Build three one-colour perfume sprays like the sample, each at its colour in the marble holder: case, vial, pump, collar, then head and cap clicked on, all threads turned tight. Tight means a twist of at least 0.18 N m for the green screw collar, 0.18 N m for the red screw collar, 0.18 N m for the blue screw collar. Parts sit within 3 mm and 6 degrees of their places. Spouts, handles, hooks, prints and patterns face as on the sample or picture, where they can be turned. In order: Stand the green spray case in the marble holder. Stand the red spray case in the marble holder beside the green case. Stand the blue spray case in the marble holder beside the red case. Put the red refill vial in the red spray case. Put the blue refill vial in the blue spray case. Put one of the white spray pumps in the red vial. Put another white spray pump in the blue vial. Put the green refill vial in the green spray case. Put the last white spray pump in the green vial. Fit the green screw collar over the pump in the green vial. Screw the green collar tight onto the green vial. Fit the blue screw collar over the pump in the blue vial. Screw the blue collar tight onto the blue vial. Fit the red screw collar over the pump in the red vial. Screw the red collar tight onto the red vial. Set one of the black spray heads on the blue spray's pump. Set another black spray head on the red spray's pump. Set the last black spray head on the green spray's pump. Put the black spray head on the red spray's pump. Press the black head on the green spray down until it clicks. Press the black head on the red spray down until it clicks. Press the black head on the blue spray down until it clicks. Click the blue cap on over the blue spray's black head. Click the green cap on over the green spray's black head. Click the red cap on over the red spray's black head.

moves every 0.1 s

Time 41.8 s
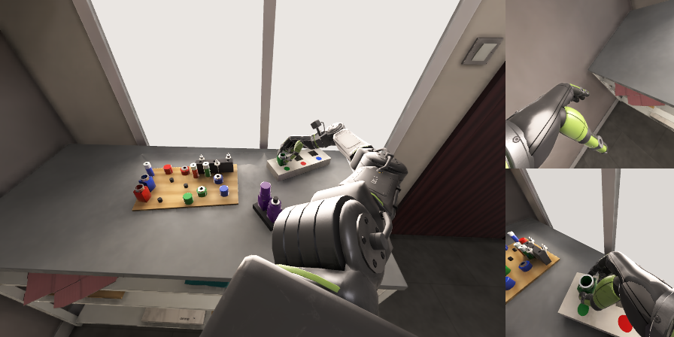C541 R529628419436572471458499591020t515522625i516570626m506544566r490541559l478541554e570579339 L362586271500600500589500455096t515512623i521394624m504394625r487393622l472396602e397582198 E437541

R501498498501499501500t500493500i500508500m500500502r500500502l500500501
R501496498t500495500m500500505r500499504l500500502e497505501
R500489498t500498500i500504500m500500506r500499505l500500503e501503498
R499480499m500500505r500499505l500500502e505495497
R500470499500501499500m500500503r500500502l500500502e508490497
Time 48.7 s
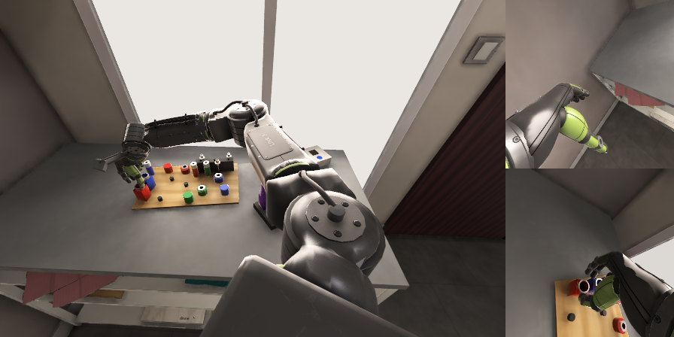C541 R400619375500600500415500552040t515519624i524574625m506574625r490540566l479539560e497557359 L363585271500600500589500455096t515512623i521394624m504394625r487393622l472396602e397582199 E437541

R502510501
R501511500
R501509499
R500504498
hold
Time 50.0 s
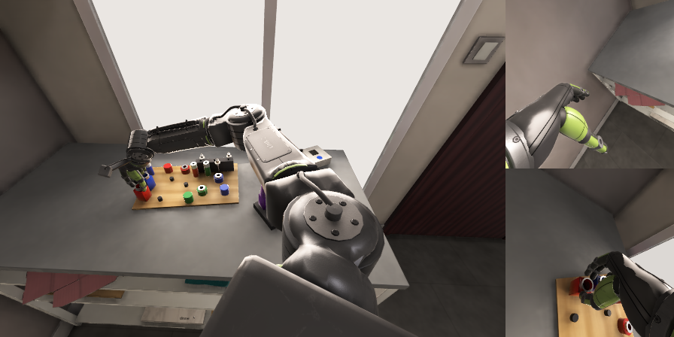C541 R400624376500600500415500552032t515523624i524571625m506570625r490540566l479539560e497559359 L363585271500600500589500455096t515512623i521394624m504394625r487393622l472396602e397582199 E437541

Rt500499500i500496500m500498500
Ri500496500m500501500
Ri500496500m500501500
Ri500496500
Ri500496500
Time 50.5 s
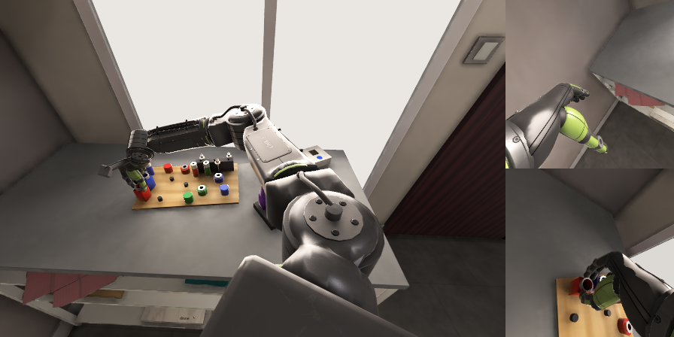C541 R400624376500600500415500552029t515523624i524565625m506570625r490540566l479539560e497559359 L363585271500600500589500455096t515512623i521394624m504394625r487393622l472396602e397582199 E437541

Ri500496500
Rt500502500i500500499m500499500
Rt500506499i500499499m500498499r500500498l500500499
Rr500500497l500500497
Rm500498499
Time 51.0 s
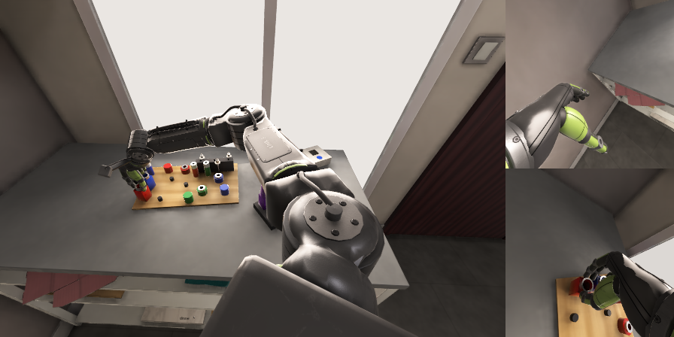C541 R400624376500600500415500552027t515524624i524564625m506569625r490540565l478539558e497559359 L363585271500600500589500455096t515512623i521394624m504394625r487393622l472396602e397582199 E437541

Ri500498500r500500497
Rr500501498l501501498
Ri499497500r500501498
R501493499
R501483499
R502468499
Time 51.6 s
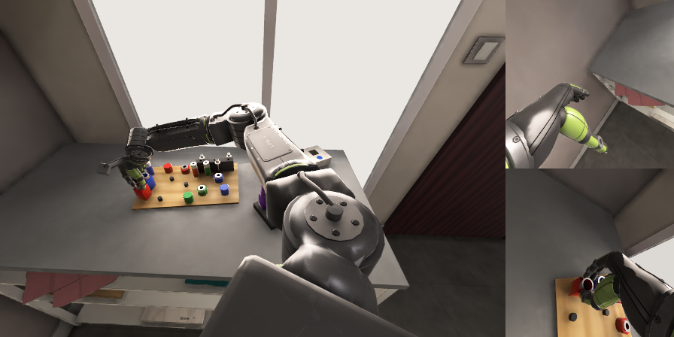C541 R401622376500600500415500552026t515525624i523564626m506568625r490541561l479540555e497558359 L363585271500600500589500455096t515512623i521394624m504394625r487393622l472396602e397582199 E437541

R505454500
R517452505501503500500t501505499i500496499m500498500r500501499l500500499e516480504 Le500500500
R535460511500506499500r500501498e532481506
R549474516500508500500
R557487518500510500500l500500499
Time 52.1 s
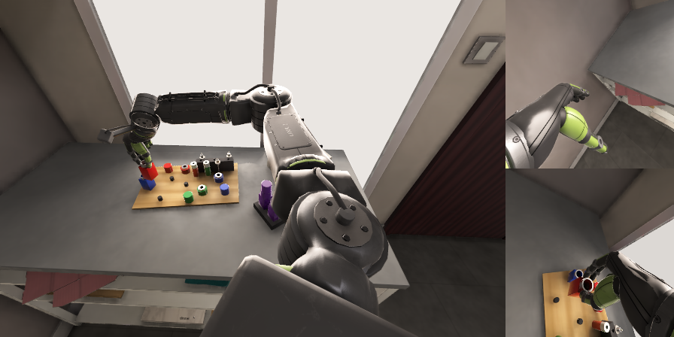C541 R415601381499600500419499559025t515525624i524563625m507568625r490542560l479541554e512549362 L363584271500600500589500455096t515512623i521394624m504394625r487393622l472396602e397581199 E437541

R558495519500510500500
R559497519500510499500
R558498519499510499500
R559497519499510500500
R559497519500510500500
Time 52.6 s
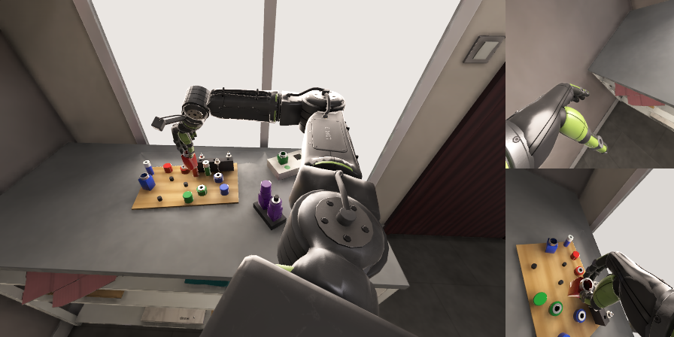C541 R447599392499600500432500573025t515525624i524563625m507568625r490542559l479541554e540552360 L362584271500600500589500455096t515512623i521394624m504394625r487393622l472396602e397581199 E437541

R560497519500510499500
R558497519500510499500
R558497520500510500500
R558497519500510500500
R559497520500511500500
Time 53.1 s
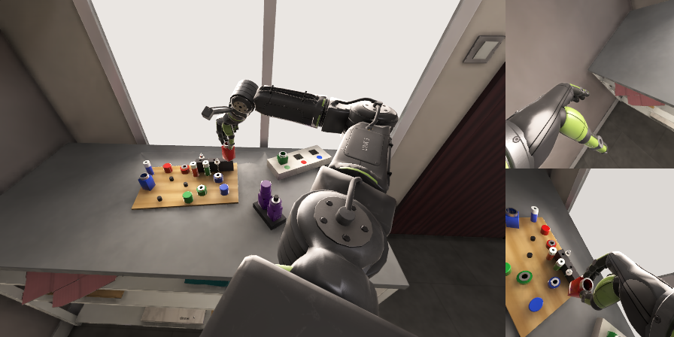C541 R476599403499600500446500584025t515525624i524563625m507568625r490542559l479541554e562554350 L362584271500600500589500455096t515512623i521394624m504394625r487393622l472396602e397581199 E437541

R558497520500510500500e527506480
R559497520500510499500e523508481
R559497519500510499500
R558497519501510500500
R559497520501511500500
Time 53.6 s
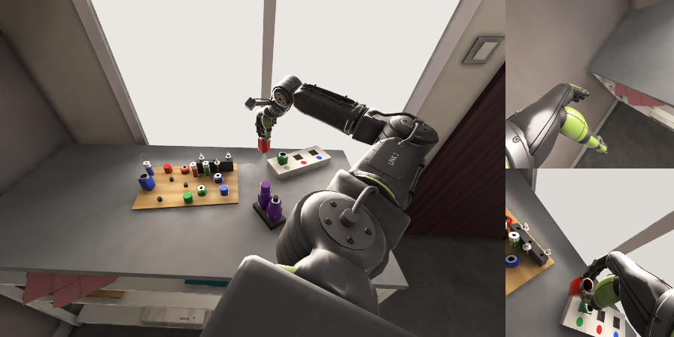C541 R512599416499600500465500594025t515525624i524563625m507568625r490542559l479541554e575558339 L362585271500600500589500455096t515512623i521394624m504394625r487393622l472396602e397582199 E437541

R558496520500510500500
R558500519500510500500e508505491
R556506518500510499500e506507492
R546517515500508499500
R532532510501505500500
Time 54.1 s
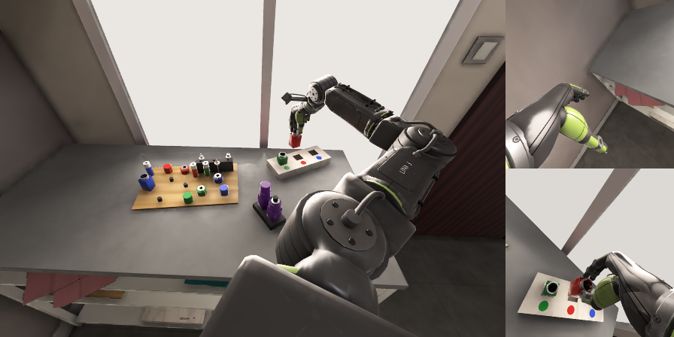C541 R542603426499600499483501599025t515525624i524563625m507568625r490542559l479541554e580560334 L362585271500600500589500455096t515512623i521394624m504394625r487393622l472396602e396582199 E437541

R517535505501503500500
R506527501
R500515499
hold
hold
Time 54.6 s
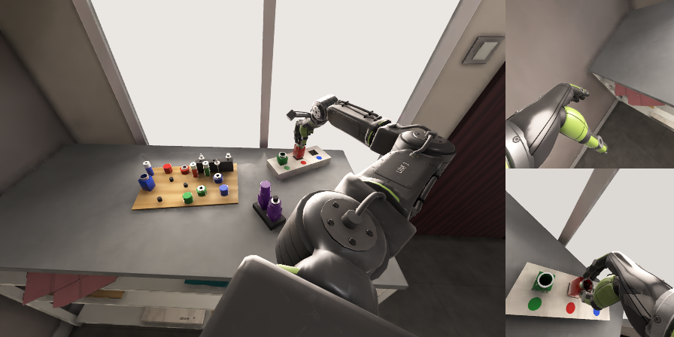C541 R547616428499600500485500599025t515525624i524563625m507568625r490542559l479541554e580561333 L362585271500600500589500455096t515512623i521394624m504394625r487393622l472396602e396582198 E437541

hold
hold
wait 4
R500500498501499500500
R500501497503499499500
R500502497503498499500
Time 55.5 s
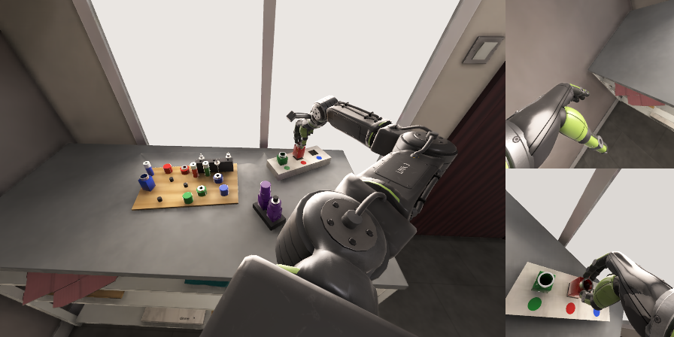C541 R547616428500600501485499599025t515525624i524563625m507568625r490542559l479541554e581561333 L362585271500600500589500455096t515512623i521394624m504394625r487393622l472396602e396582198 E437541

R500503497503498500500
R501505498502499500500
R501507498
hold
R499500499
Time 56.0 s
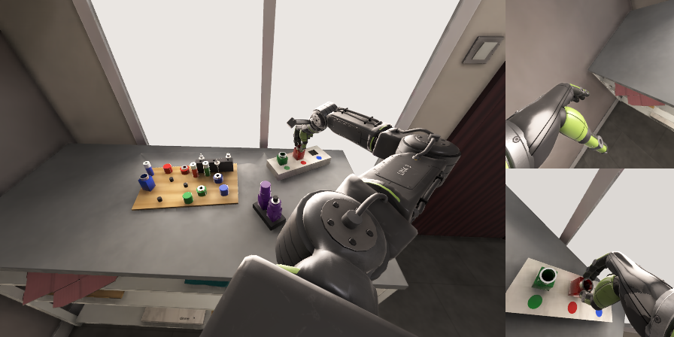C541 R547619427500600505483496598025t515525624i524563625m507568625r490542559l479541554e581562332 L362585271500600500589500455096t515512623i521394624m504394625r487393622l472396602e396582198 E437541

hold
hold
hold
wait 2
R500503499
R500507499
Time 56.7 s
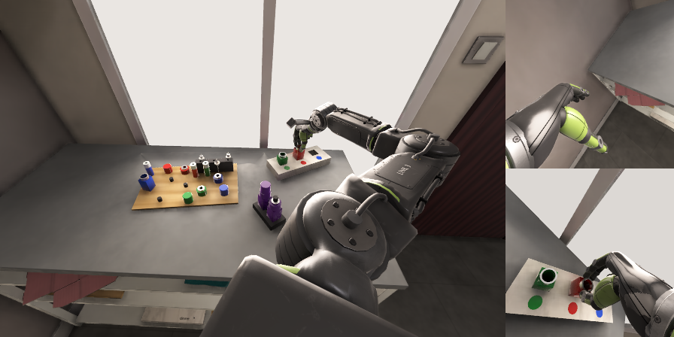C541 R547620428500600505483496598025t515525624i524563625m507568625r490542559l479541554e581562332 L362585271500600500589500455096t515512623i521394624m504394625r487393622l472396602e396582199 E437541

R500507498
R500505498
R500502499
hold
hold
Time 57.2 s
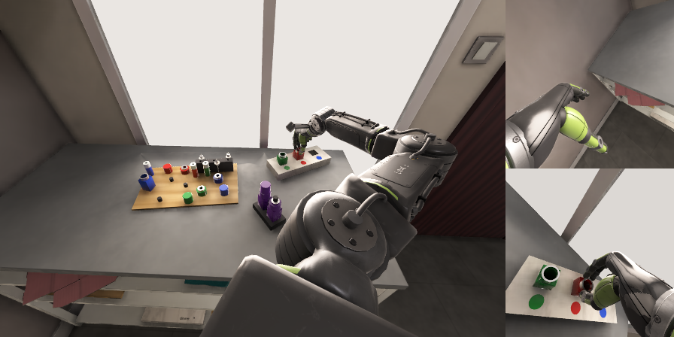C541 R547623428500600505483495598025t515525624i524563625m507568625r490542559l479541554e581562332 L362585271500600500589500455096t515512623i521394624m504394625r487393622l472396602e396582199 E437541

hold
Rt500502500i500498499m500499500
R500499498500499500500t500499500i500499500m500499500
Rt500498500i500502500m500502500
R501497499500499500500t500496500i500505500m500505500
R499488499t500494500i500512500m500507500r500499502l500500501e501502498
